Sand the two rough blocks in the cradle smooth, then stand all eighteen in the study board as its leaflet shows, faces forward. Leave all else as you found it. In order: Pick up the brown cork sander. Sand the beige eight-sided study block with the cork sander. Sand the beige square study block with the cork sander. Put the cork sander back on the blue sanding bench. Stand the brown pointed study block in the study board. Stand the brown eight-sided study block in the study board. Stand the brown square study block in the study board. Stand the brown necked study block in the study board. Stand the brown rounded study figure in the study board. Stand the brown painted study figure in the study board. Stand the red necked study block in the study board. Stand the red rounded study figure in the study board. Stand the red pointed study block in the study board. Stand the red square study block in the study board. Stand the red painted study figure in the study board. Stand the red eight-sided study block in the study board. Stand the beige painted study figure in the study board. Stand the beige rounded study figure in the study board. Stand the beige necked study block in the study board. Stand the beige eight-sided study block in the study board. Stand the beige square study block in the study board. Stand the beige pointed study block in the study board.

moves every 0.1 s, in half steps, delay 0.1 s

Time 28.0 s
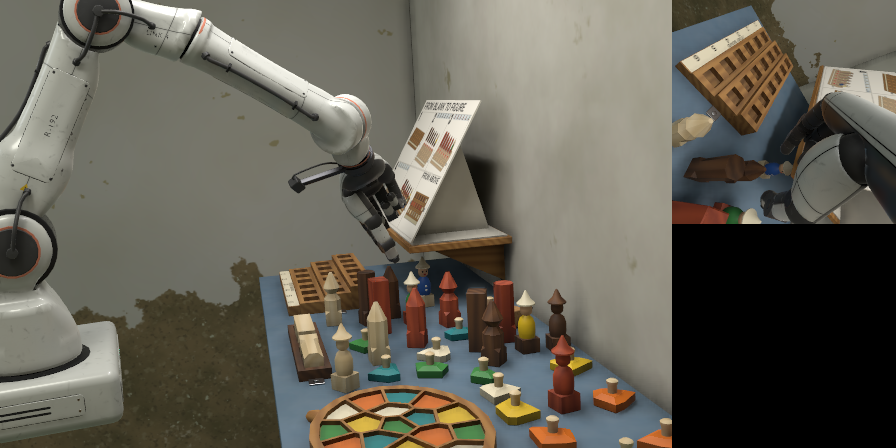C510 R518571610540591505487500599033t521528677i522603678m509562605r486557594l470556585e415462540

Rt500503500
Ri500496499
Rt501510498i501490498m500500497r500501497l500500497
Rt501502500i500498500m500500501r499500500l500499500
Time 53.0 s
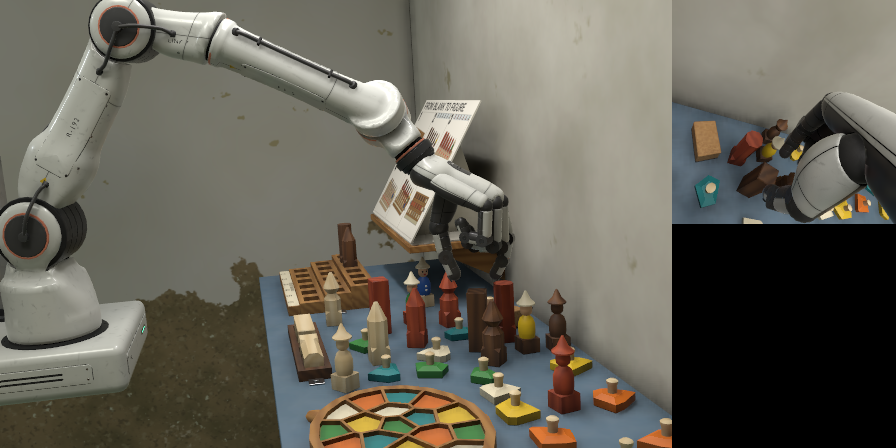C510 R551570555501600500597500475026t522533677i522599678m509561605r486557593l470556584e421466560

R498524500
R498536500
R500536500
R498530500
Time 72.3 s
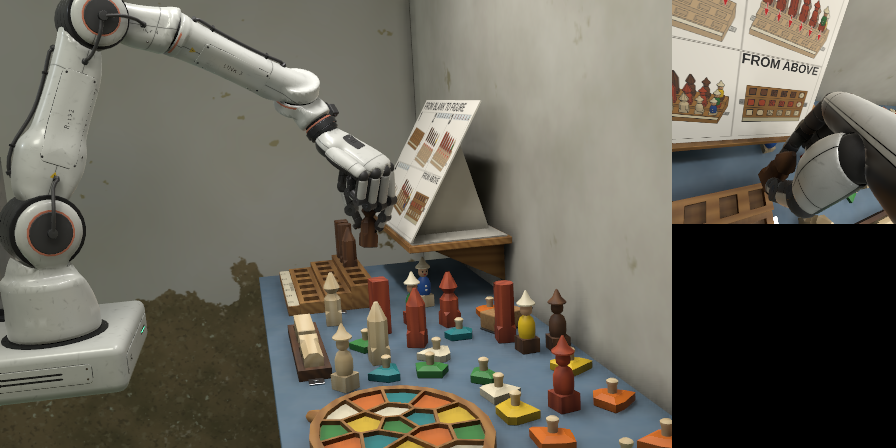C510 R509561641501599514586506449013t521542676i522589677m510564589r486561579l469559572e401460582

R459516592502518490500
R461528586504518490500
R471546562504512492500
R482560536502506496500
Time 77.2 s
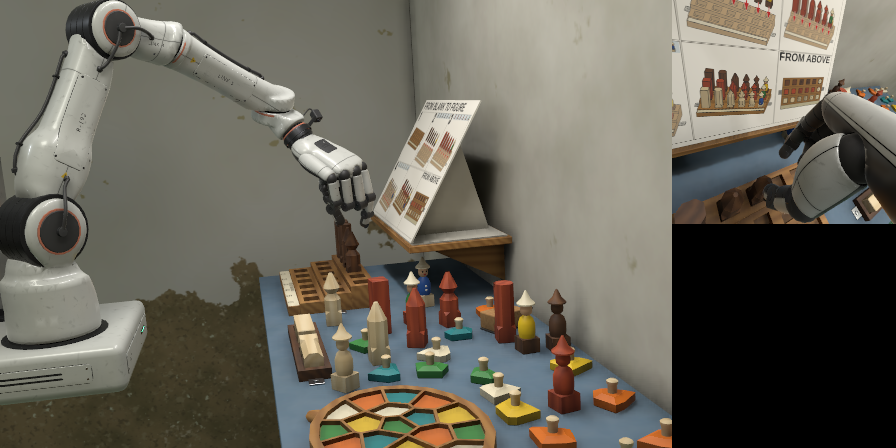C510 R504561656513598516578500437025t521534677i522599678m509562605r486558593l470556584e402462590

R543496403502508498500
R541500398502510498500
R541498398500510498500
R541498398500510498500
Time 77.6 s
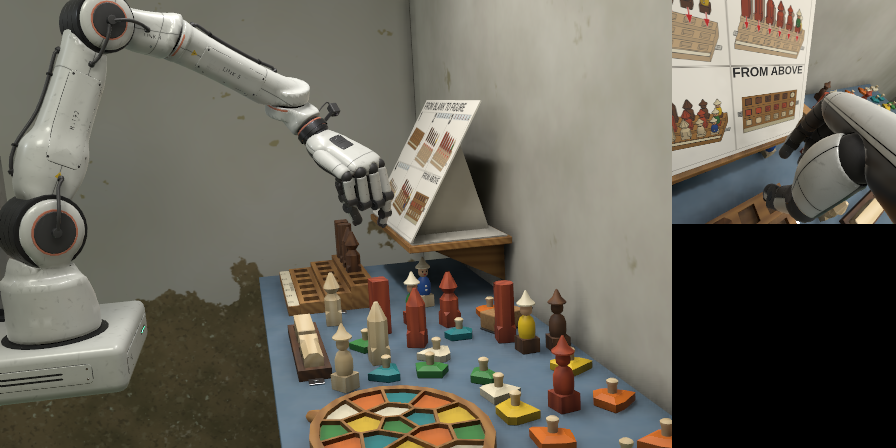C510 R514560635514598517573501432025t521534677i522599678m509562605r486557594l470555585e402460582

R543498399500510496500
R547498399500510496500
R551498403500510498500
R555498403500510498500
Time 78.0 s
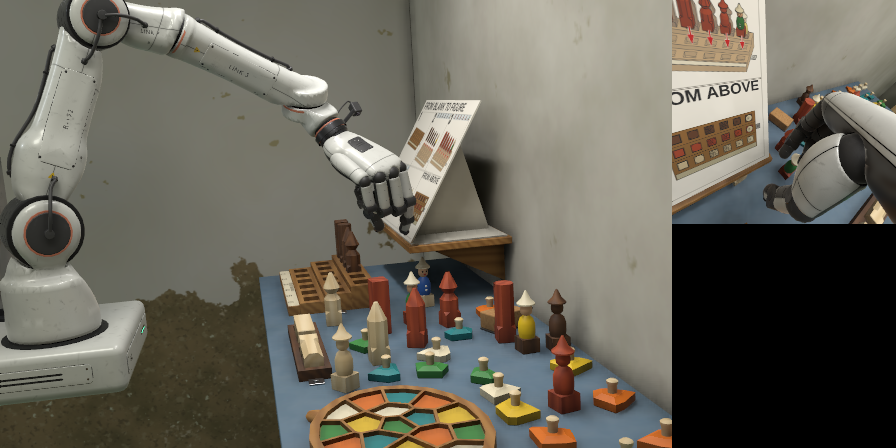C510 R526560611516597517568501427025t521534677i522599678m509562605r486557594l470555585e404459576

R559498407500510496500
R563498409500510496500
R565498413500510496500
R569498415498510496500
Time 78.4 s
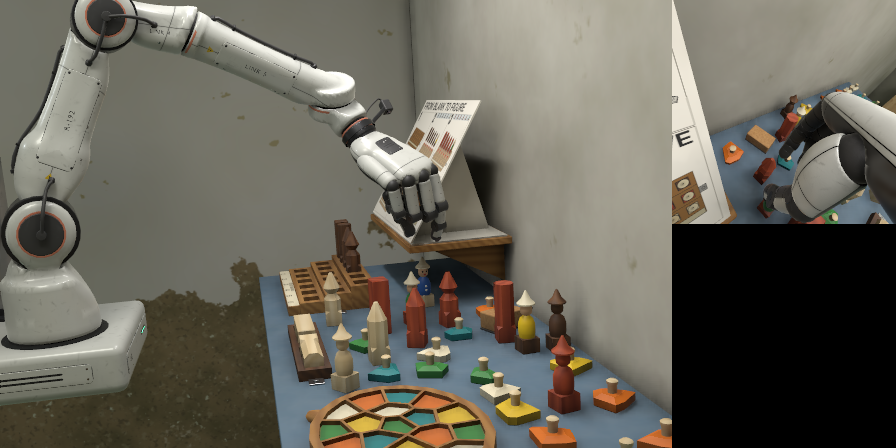C510 R538560593518597516563501423025t521534677i522599678m509562605r486557594l470555585e411462573

R573496419498510496500
R575498421500510496500
R575498423500508496500
R575498423500508496500
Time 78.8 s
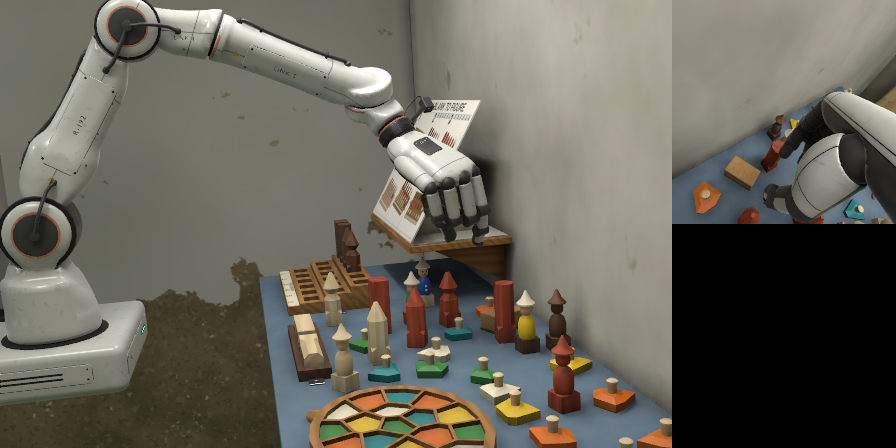C510 R554560575520597515558501419025t521534677i522599678m509562605r486557594l470555585e423468570

R577498423500508496500
R577500423500510496500
R573510423500510496500
R565526429500508494500
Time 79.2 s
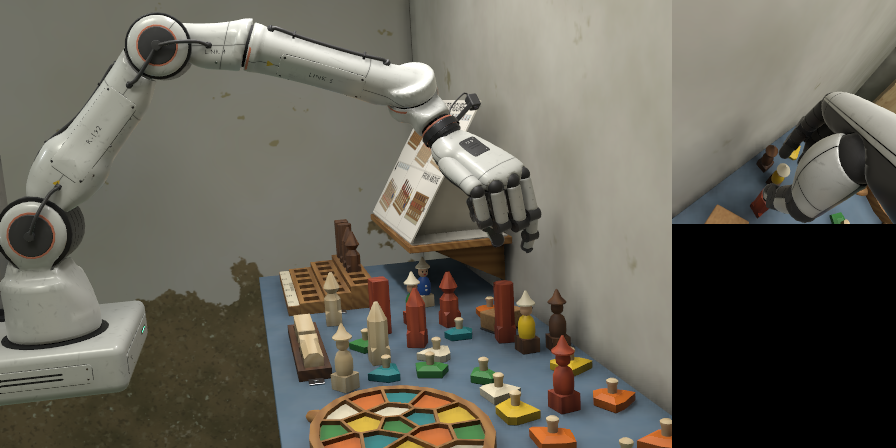C510 R573561556521597515552502415025t521534677i522599678m509562605r486557594l470555585e436478565

R549538443
R528542470498504496500
R510532490
R502516500
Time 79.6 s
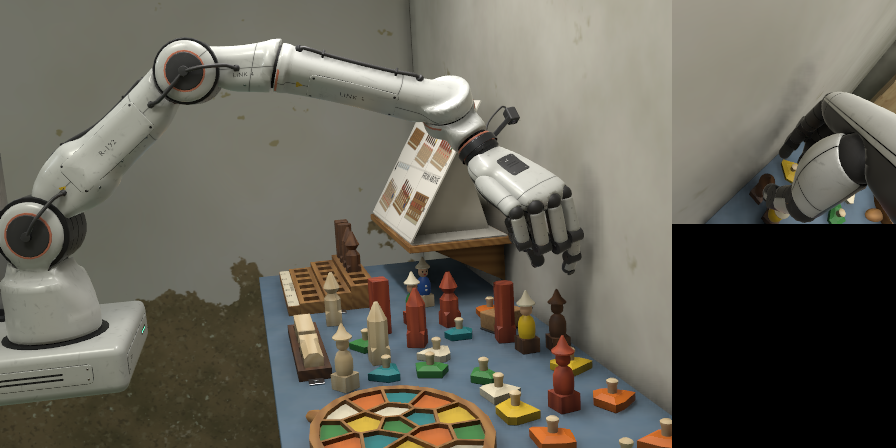C510 R581570548523596514550501413025t521534677i522599678m509562605r486557594l470555585e444485563

hold
hold
hold
hold
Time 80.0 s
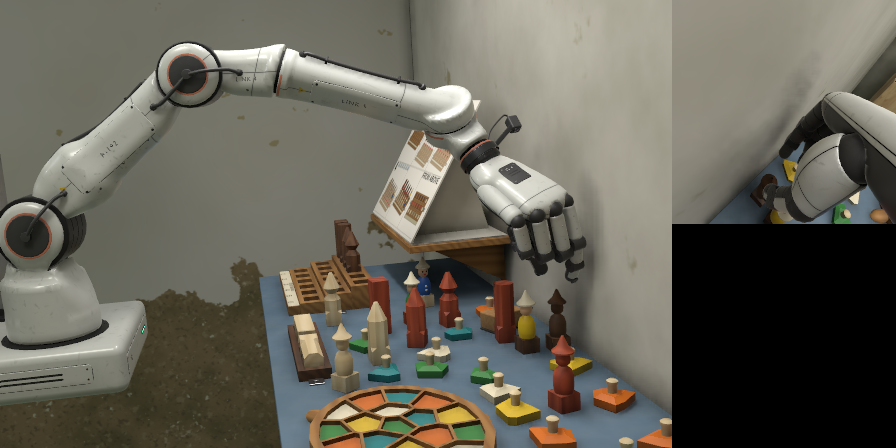C510 R581570548524596513550500413025t521534677i522599678m509562605r486557594l470555585e444485563

hold
R498498502
hold
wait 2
R498518502
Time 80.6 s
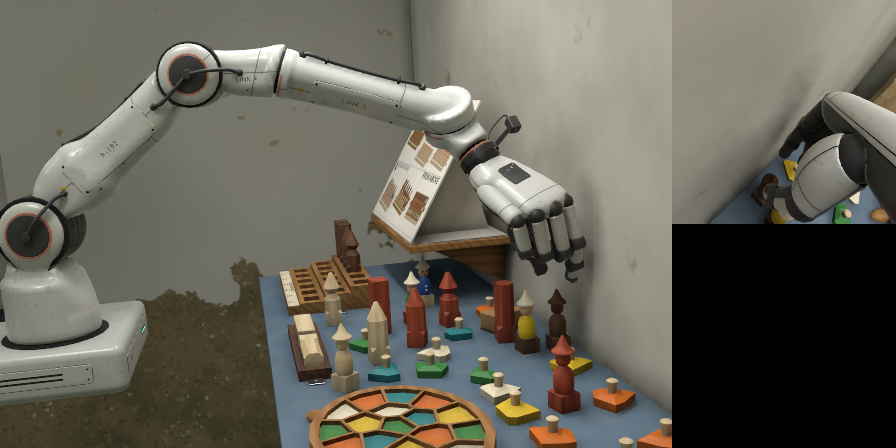C510 R581570548524596513550500413025t521534677i522599678m509562605r486557594l470555585e444485563

R496538502
R496550502
R498550500
R498554500
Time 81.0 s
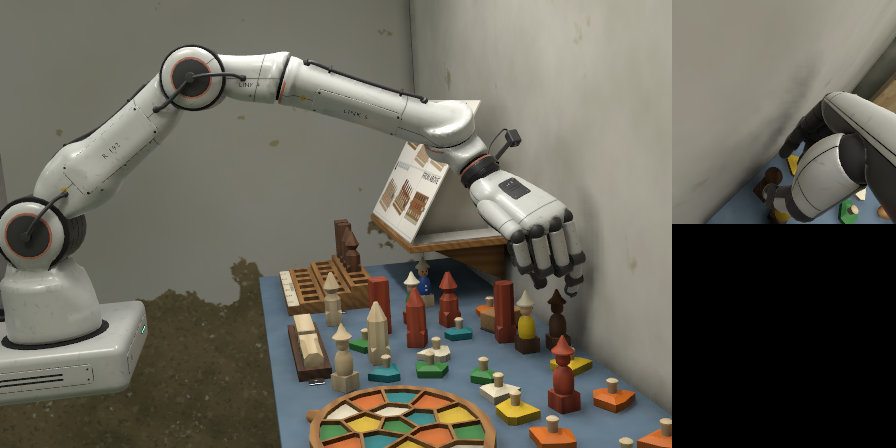C510 R581580549524596513550500413025t521534677i522599678m509562605r486557594l470555585e446488563

R498554500
R498544500
R498530500
R498518500
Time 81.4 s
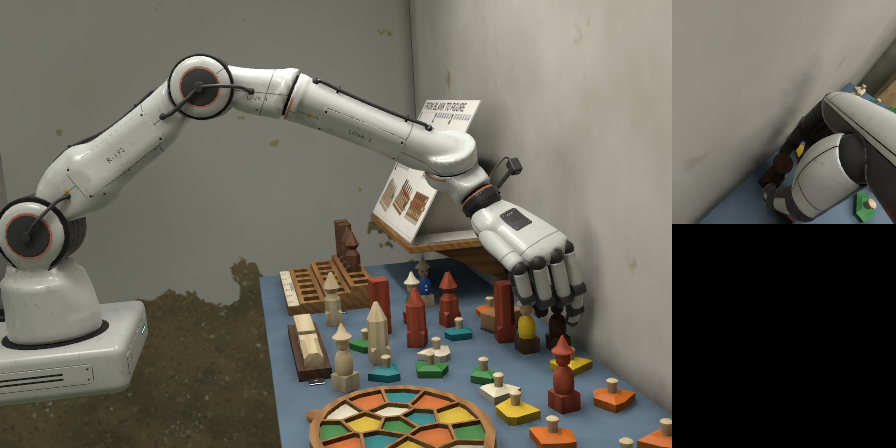C510 R581590549524596513550500413025t521534677i522599678m509562605r486557594l470555585e448491563

hold
R498496498
hold
hold
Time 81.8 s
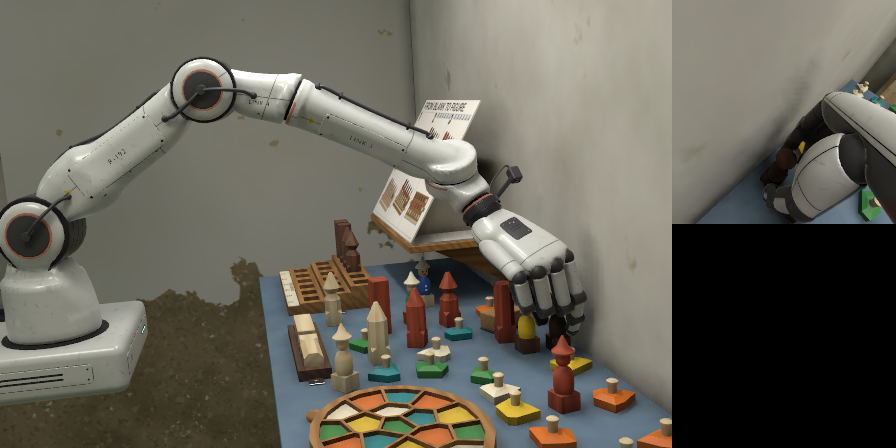C510 R581591549524596513550500413025t521534677i522599678m509562605r486557594l470555585e448491563

R498498500
Rt500506500i500494500
Rt500512500i500489500
Rt500513500i500488500
Rt500503499i500497499r500500499
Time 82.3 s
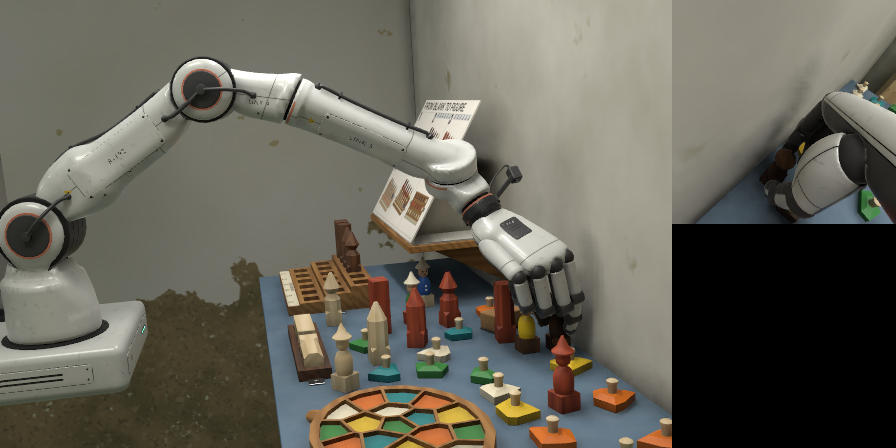C510 R581591549524596513550500413010t521544677i522590679m509562605r486557594l470555585e448491563

Rt501506498i501493498m500500498r500501497l500500498
Rt501511496i502489496m500499495r500500496l501500496
Rt501514497i502487497m500499495r500500496l501501496
Rt501513497m500500495r500500496l501501496
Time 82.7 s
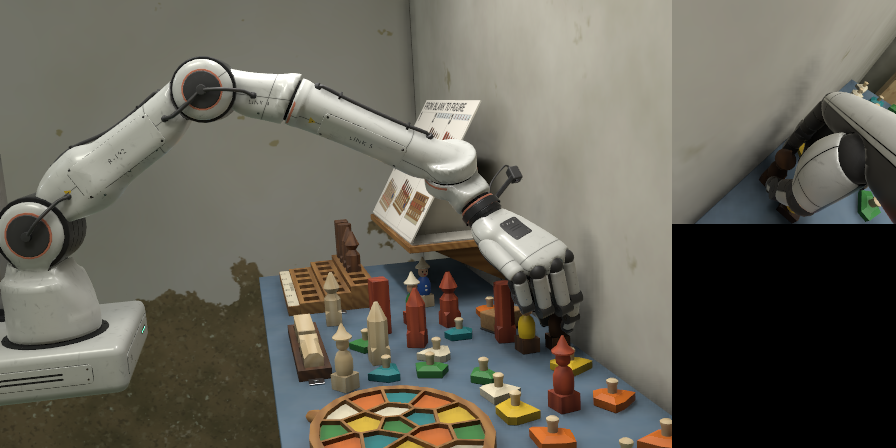C510 R581591549524596513550500413008t522545676i522588678m509561601r486557590l470556581e448491563

Rm500500495r500500496l501501496
Rr500500496
Rm500500496r499501496l500501497
Rm500500496r499501496l500501497
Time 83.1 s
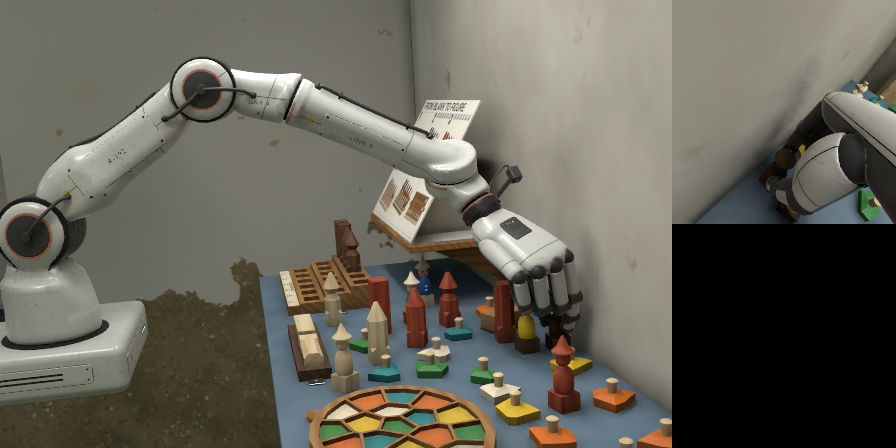C510 R581591549524596513550500413008t522545676i522588678m509562596r486557585l470557577e448491563

hold
R498484500m500500496r500501496l500501497
R498460500
R496432500502498500500m500501497r500502498l500501498
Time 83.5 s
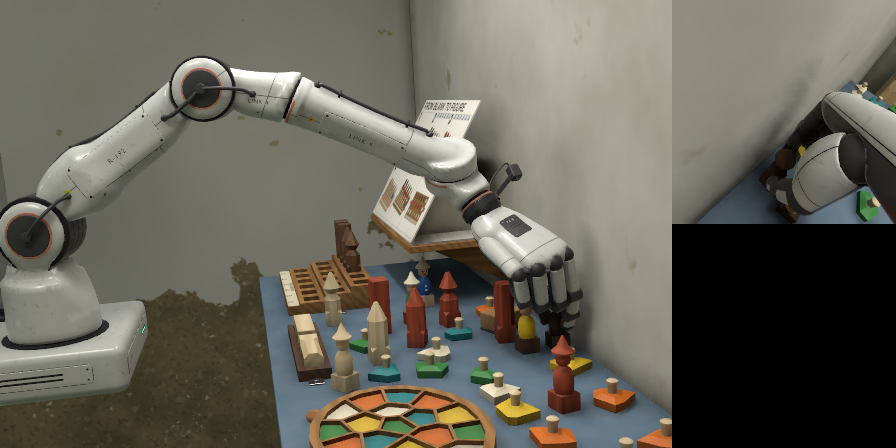C510 R581588549524596513550500413009t522545676i522588678m509562591r486558581l469558573e447490563

R494412504
R484404514500492500500m500502498r499502499l500501499
R468412530500484500500
R453424545500478500500
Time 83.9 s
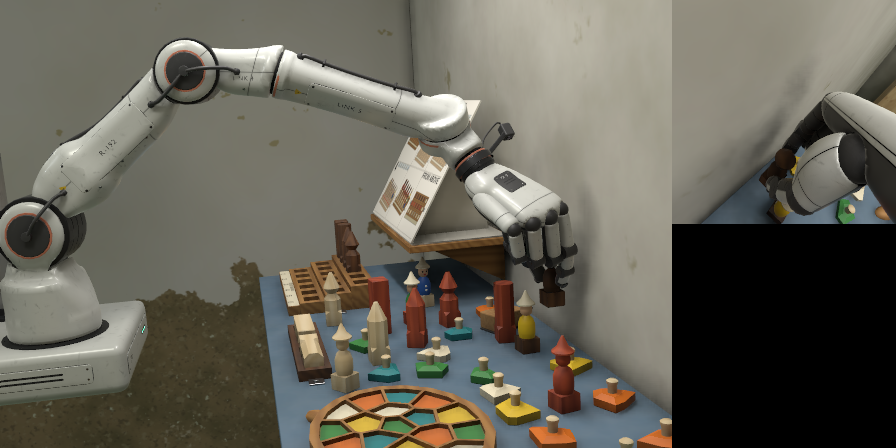C510 R577569552524596515555500417010t522545676i522588678m509564589r486560580l469559572e439480564

R441440555500474502500
R433456561500470502500
R427468563500468500500
R423476565502468500500
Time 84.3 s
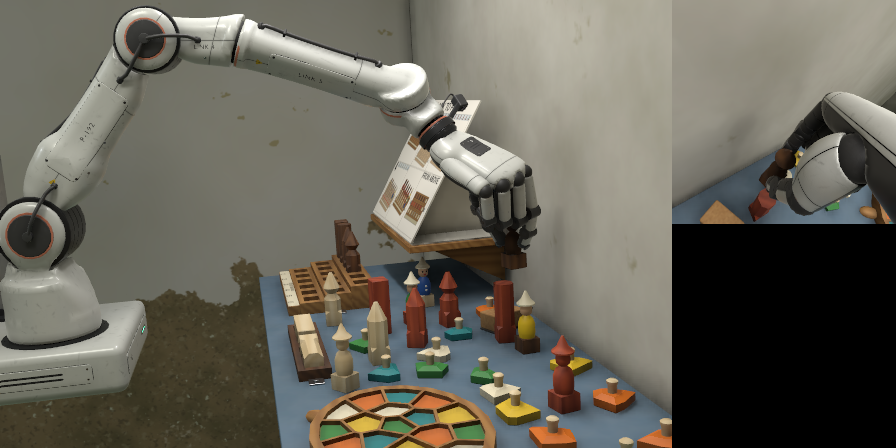C510 R561558567520596519574499432010t522545676i522588678m509564589r485560580l469560572e424468565

R423482567502468502500
R423488569502466502500
R425494569502466502500
R425496571502464502500
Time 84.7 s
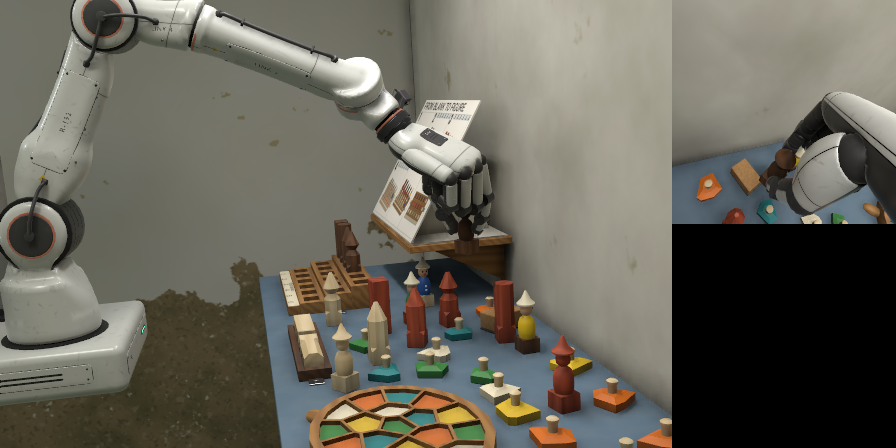C510 R544555583514596524588499453010t522545676i522588678m509564589r485560580l469560572e409460566

R429498573500464502500
R433500577502464502500
R435500579502464502500
R439498581502462502500
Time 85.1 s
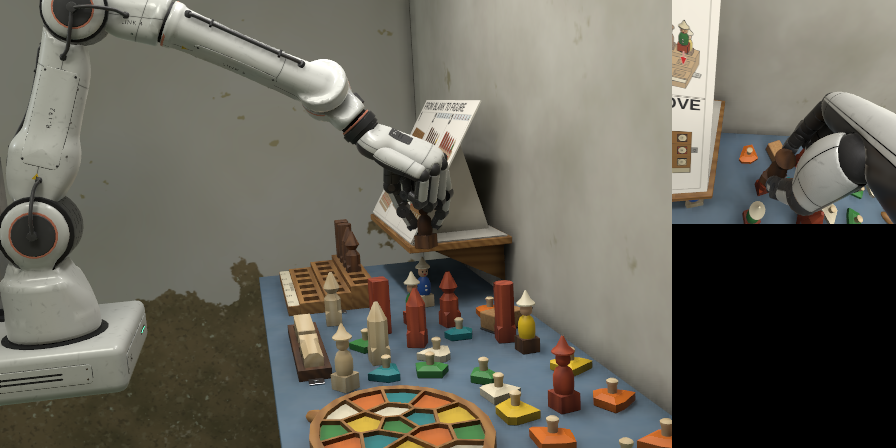C510 R530555600507596526598498478010t522545676i522588678m509564589r485560580l469560572e398457566

R445498581502462502500
R451500581502464502500
R455500583502464502500
R459500584502464502500
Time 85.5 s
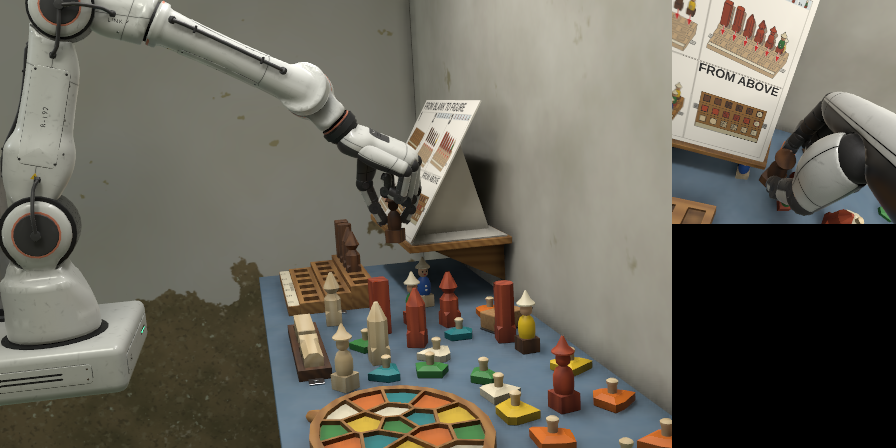C510 R520555615501597526600499502010t522545676i522588678m509564589r485560580l469560572e394456567

R461502584502464502500
R461506584504462502500
R461514584504462502500
R461526582502464502500
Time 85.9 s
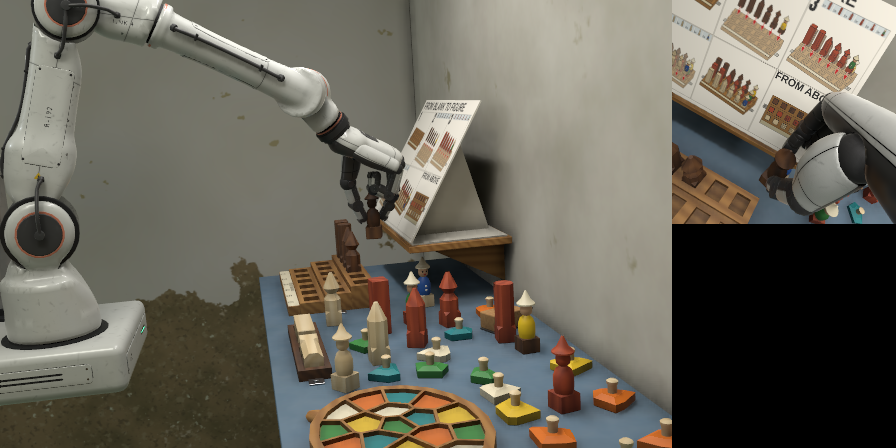C510 R511557634493597525595499530010t522545676i522588678m509564589r485560580l469560572e396456569

R459540578502468502500
R465558562504474502500
R478572536504484500500
R488568518504492500500
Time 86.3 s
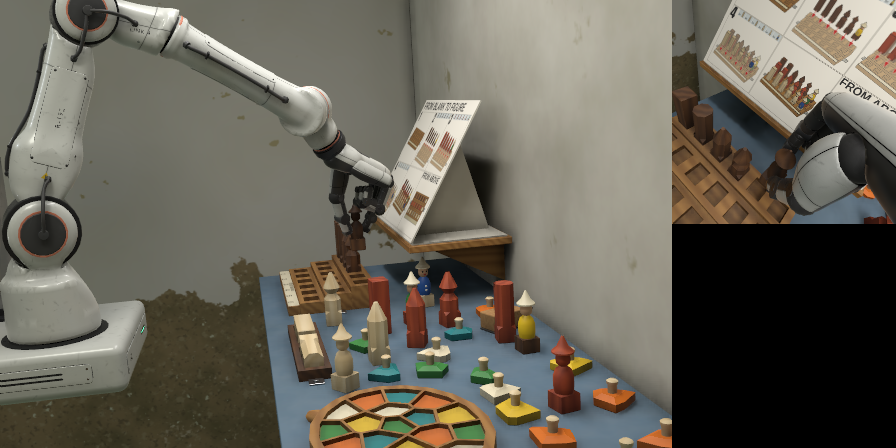C510 R504571648487597523587500548010t522545676i522588678m509564589r485560580l469560572e402459574

R494550506
R498528498
hold
hold
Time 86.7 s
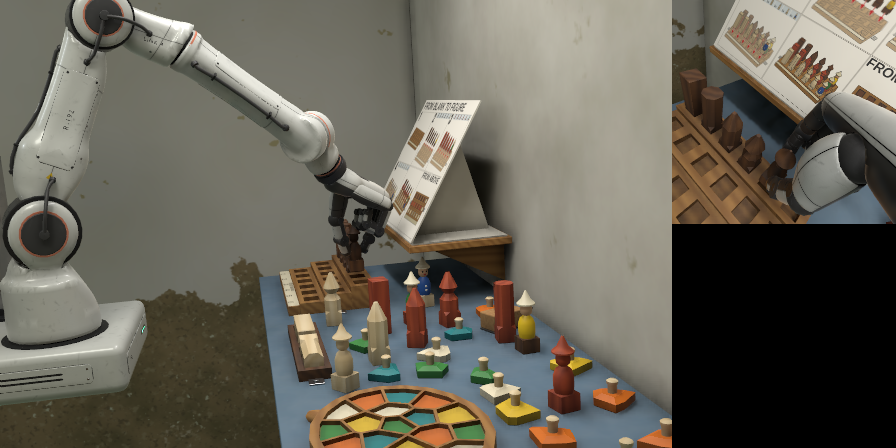C510 R503577648487596524587500549010t522545676i522588678m509564589r485560580l469560572e406460575

hold
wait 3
R498498496t502512496r500501499
hold
hold
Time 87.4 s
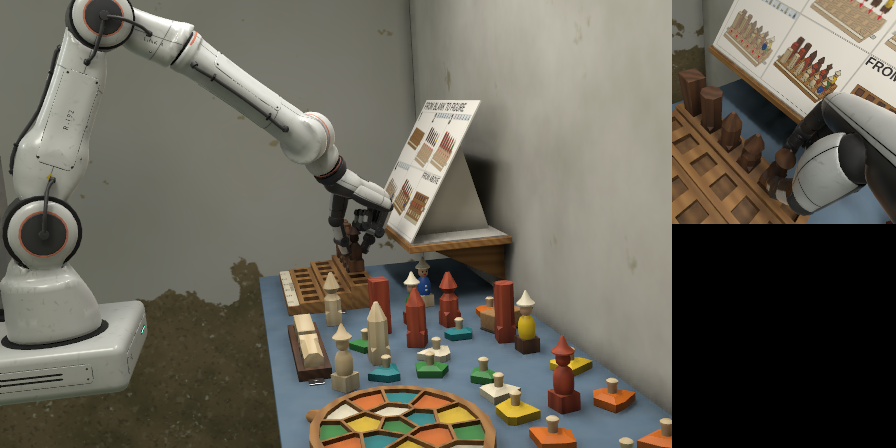C510 R503576648487596524587499549010t522545676i522588678m509564589r486561579l469560572e406460575

hold
R498506498500498498500
R498512498502496496500
R498512498
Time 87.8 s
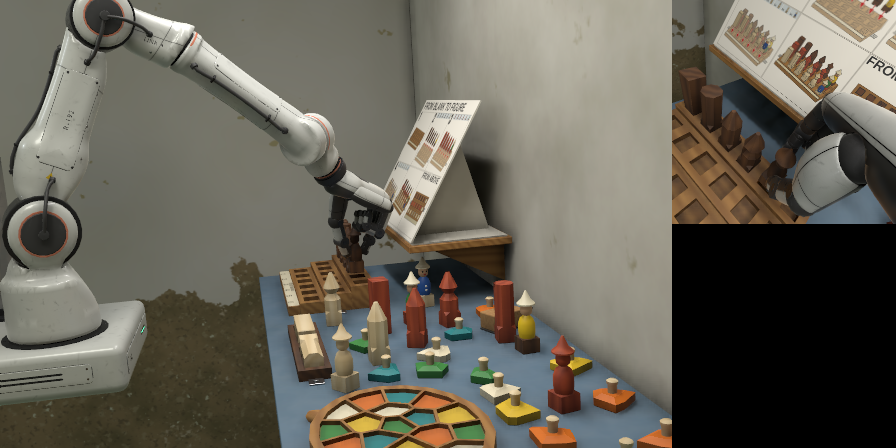C510 R503578648488596524586498550010t522545676i522588678m509564589r486561579l469560572e406460575

R500508496
R498508498
R498510498
R498512498
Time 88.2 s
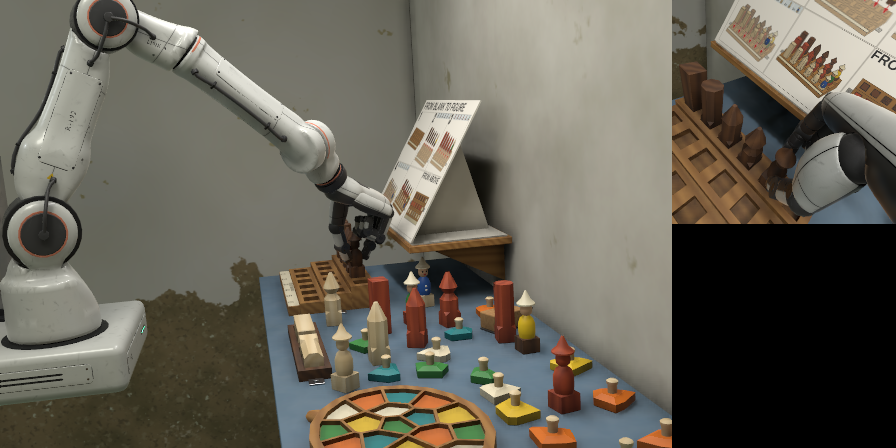C510 R504580648488596525586498550010t522545676i522588678m509564589r486561579l469560572e408461576

R498512498
R498508498
R498504498
R498502498
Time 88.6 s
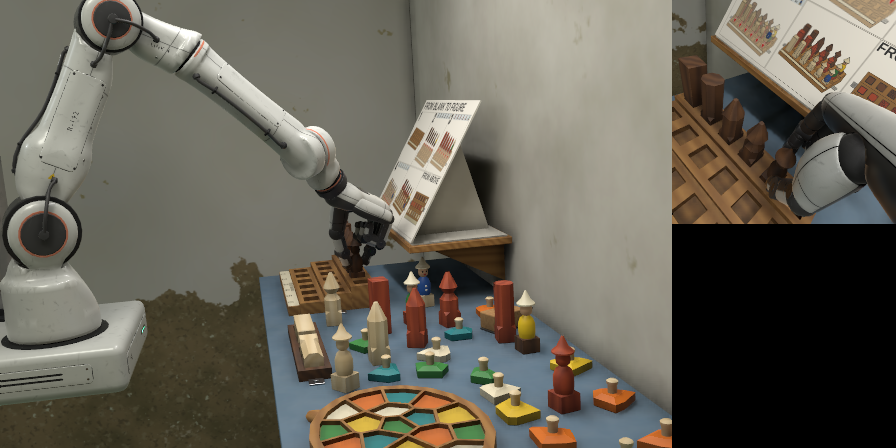C510 R504583648488596525586498550010t522545676i522588678m509564589r486561579l469560572e409461576

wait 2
Rt501506499i501494498
Rt500499500i500499500
Ri500501500
Rt500498500i500502500
Rt500498500i500502500
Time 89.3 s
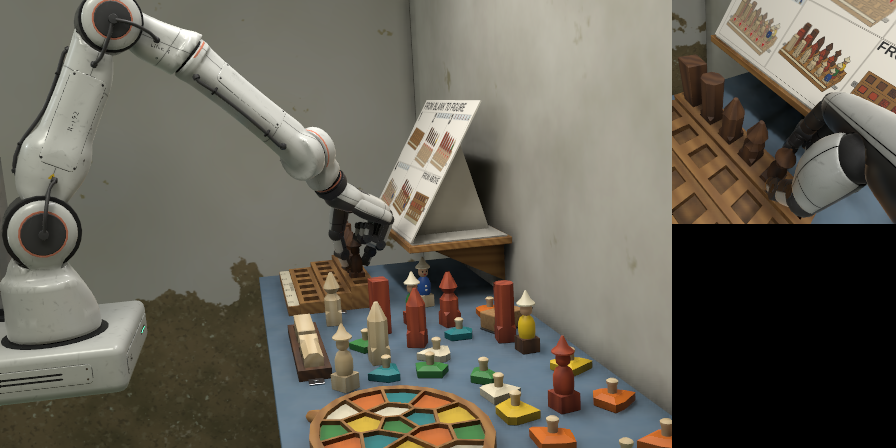C510 R503583648488596525586498550012t522543676i522590678m509564589r486561579l469560572e409461576

Rt500497500i500503500
Rt500493500i500507500m500498506r500498505l501498505
Rt499493500i499507500m500499506l500498504
Rm499499508r500498510l501497508
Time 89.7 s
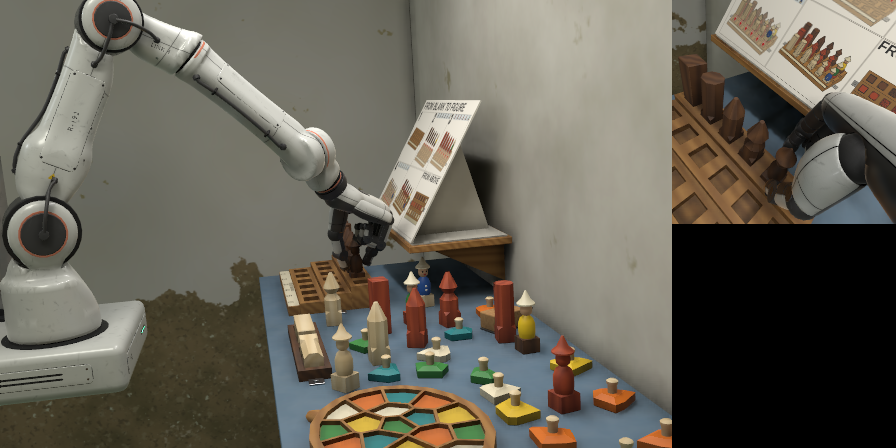C510 R503583648488596525586498550021t522537676i522596678m509562593r486559583l469558575e409461576

Rm499500509r500498507l500499505
R502484496m500497506r500500505l501500505
R504460490m500498506r500500503l501500502
R510444466t500499501m500500503r500500503l501500502
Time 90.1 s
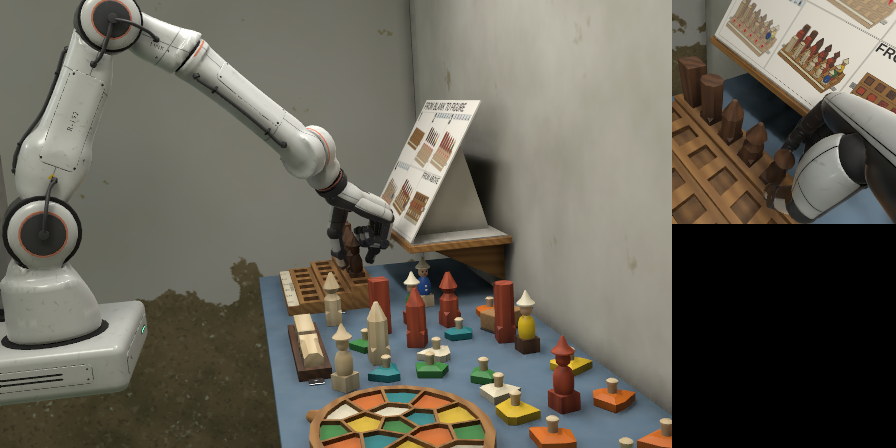C510 R504580647489596525586497550023t521535676i522599678m509560602r486558590l469557581e407461575

R515446434498502500500m500501503l500500502
R517460410r500499502l500500502
R513476396498500500500m500501502
R511490390496500500500l501499501
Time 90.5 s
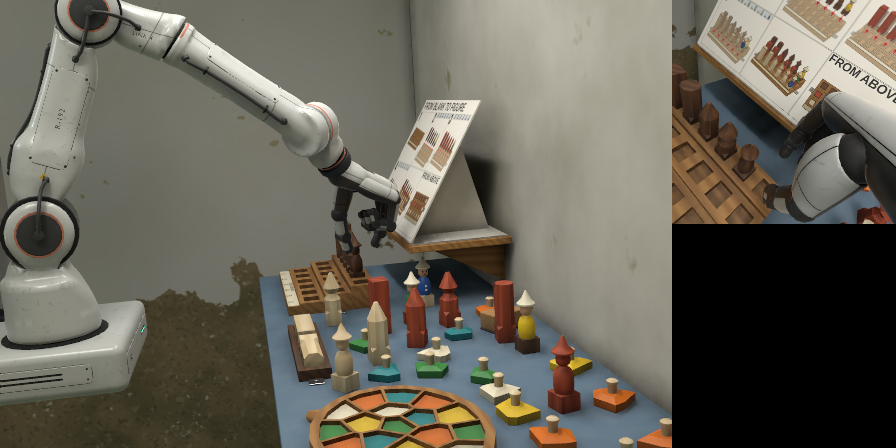C510 R508570627490597524587497549025t521534677i522599678m509561605r486557593l469556584e402458569

R511496390l501499501
R515500392496502502500
R523500392
R535500396496502500500
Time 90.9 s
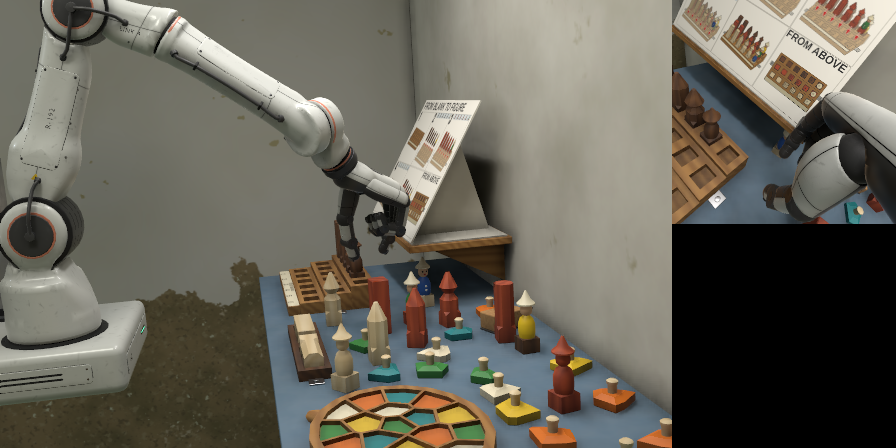C510 R513570603490597523588498548025t521534677i522599678m509561605r486557594l470556584e402458564

R549500399
R559502407496500500500
R569500413496502500500
R575498421496502500500
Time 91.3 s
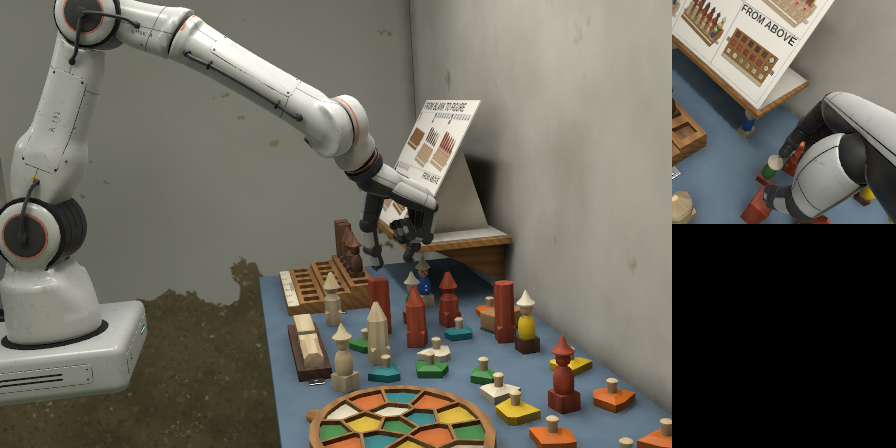C510 R524570586490597521588499548025t521534677i522599678m509561605r486557594l470556584e412461559

R579498427
R583500431496502498500
R585498435
R587496437
